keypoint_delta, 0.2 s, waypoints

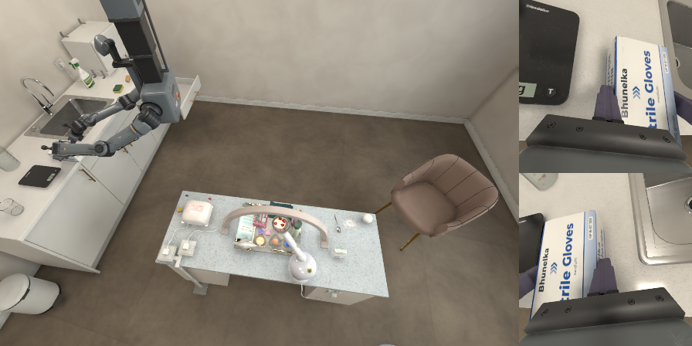R -1407 1281 1190, -67 74 -7, 3 12 99, 0. L -1424 1282 1049, -62 75 24, 23 -12 96, 0. Base. Camera 2246, 0 82 58, 100 0 0

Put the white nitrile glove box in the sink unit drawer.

R500500497501499493501501502 L501500504500500503500500503 B500500500
